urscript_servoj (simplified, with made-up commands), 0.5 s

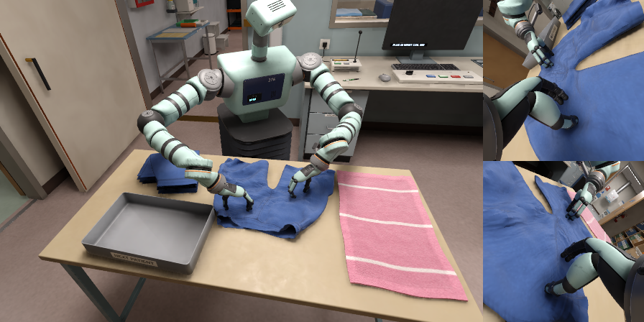R joints 66 73 -56 87 132 -65 -35, 564 -271 15, 0 2 -100, 34 94 2, 57, tips 13 4 105, 18 74 105, 3 74 105. L joints 77 25 -49 72 104 -78 -13, 574 -47 14, 1 -3 -100, -9 100 -3, 35, tips 13 -16 104, 18 -63 105, 3 -63 105. Torso joints 156. Base. Camera 1143 -416 653, -77 22 -60, 32 95 -5
right: servoj([1.1435, 1.2673, -0.9725, 1.5265, 2.2990, -1.1418, -0.6054])
right: rq_move(74)
right: set_thumb([0.013, 0.004, 0.105])
right: set_index([0.018, 0.074, 0.105])
right: set_middle([0.003, 0.074, 0.105])
left: servoj([1.3405, 0.4334, -0.8496, 1.2494, 1.8204, -1.3651, -0.2263])
left: rq_move(146)
left: set_thumb([0.013, -0.016, 0.104])
left: set_index([0.018, -0.063, 0.105])
left: set_middle([0.003, -0.063, 0.105])
set_torso([0.156])
set_base([0.000, 0.000, 0.0000])

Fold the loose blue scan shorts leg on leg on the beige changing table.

right: servoj([1.1319, 1.2470, -0.9729, 1.5026, 2.2916, -1.1364, -0.6232])
right: set_middle([0.004, 0.075, 0.105])
left: servoj([1.3295, 0.4251, -0.8471, 1.2314, 1.8159, -1.3546, -0.2495])
left: rq_move(132)
left: set_thumb([0.013, -0.012, 0.105])
left: set_index([0.017, -0.064, 0.105])
set_base([0.000, 0.000, 0.0003])
